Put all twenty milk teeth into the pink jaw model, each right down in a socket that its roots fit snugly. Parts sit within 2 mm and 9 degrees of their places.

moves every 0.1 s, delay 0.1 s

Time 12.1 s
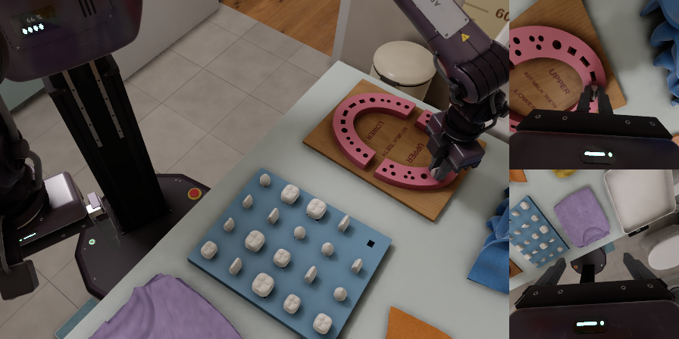C555 R442629303501600500413501450110e376549324 L588700383500600500532500405015e543600427

hold
hold
L503500499
L503491499
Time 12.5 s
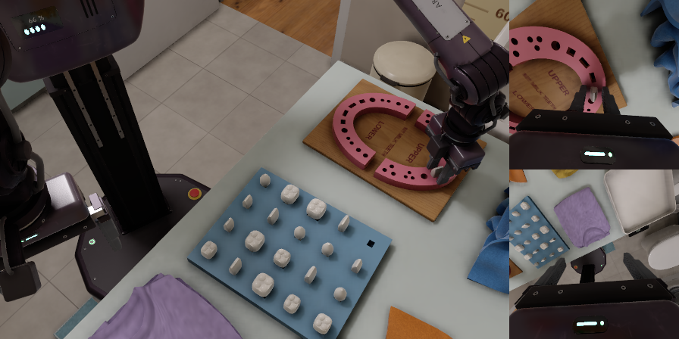C555 R442629303501600500413501450110e376549324 L588701383500600500531500405029e543600427

L502482498
L498478494501497501500
L494479489501495501500
L486485480500492500500
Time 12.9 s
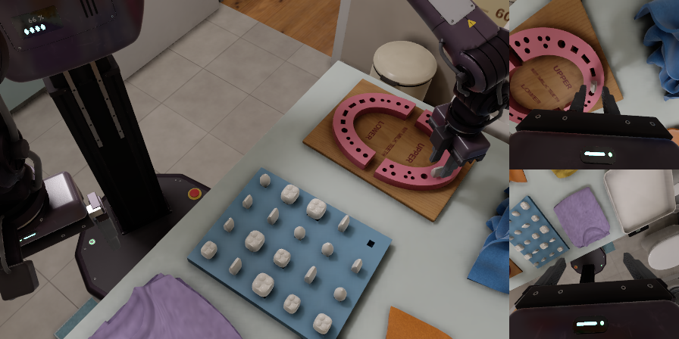C555 R442629303501600500413501450110e375549324 L587693383500600500533500406029e543597430

L476492470500488500500
L468498462501486501500e499490495
L463503456501484501500e499492488
L460506453500483500500e497496484
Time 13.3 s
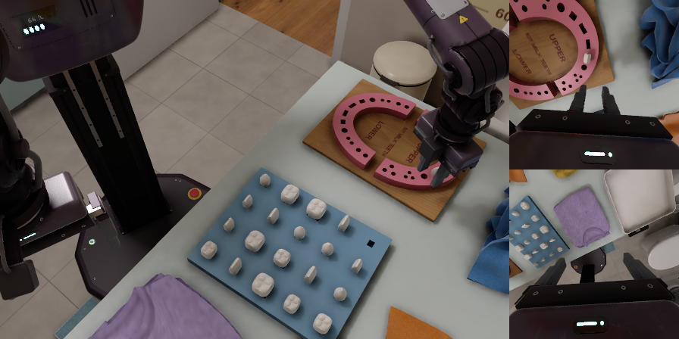C555 R442629303501600500413501450110e376549324 L576687371500600500548500412029e543594427

L460507453500484500500e496498480
L460509454500484501500e493500474
L461511455500484501500
L465512459500485501500
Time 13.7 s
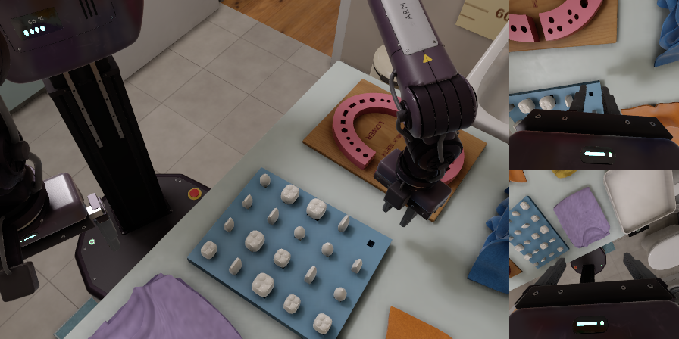C555 R442629303501600500413501450110e376549324 L558689350500600501569500427029e540596414

L470512465500487501500
L479510474500490500500
L488507483500494500500
L496505492
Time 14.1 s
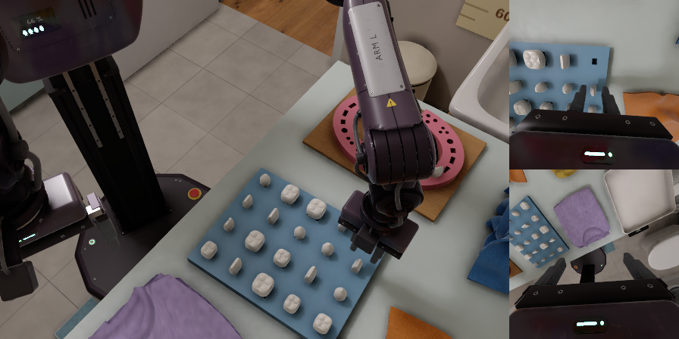C555 R442629302501600500413501450110e376549324 L544693335500600501582500442029e534600401

hold
L502503498
hold
L501504498
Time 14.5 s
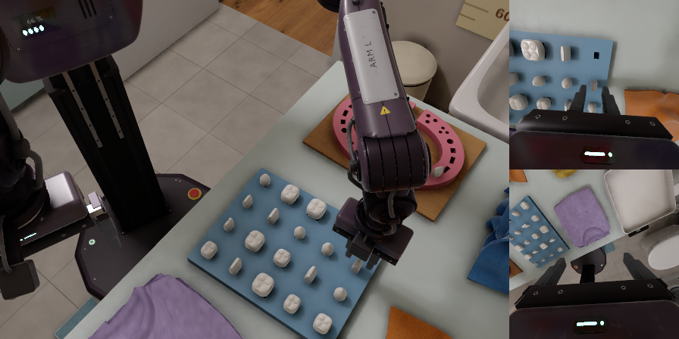C555 R442629303501600500413501450110e376549324 L542693334500600500583500444029e534601400

L501509498
L501514497
L501518497
L502519498
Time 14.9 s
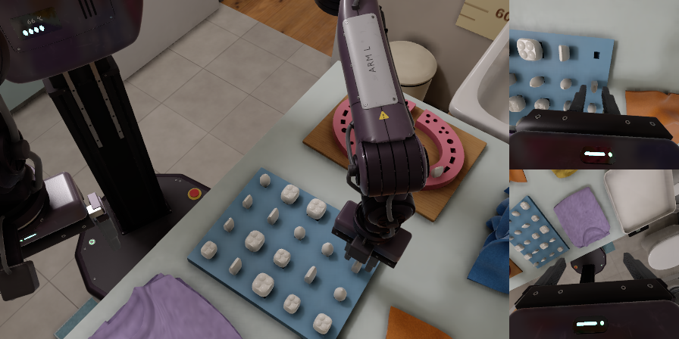C555 R442629303501600500413501450110e376549324 L542696333500600501583500444029e533602399

L502516498
L502512498
L502507498
hold
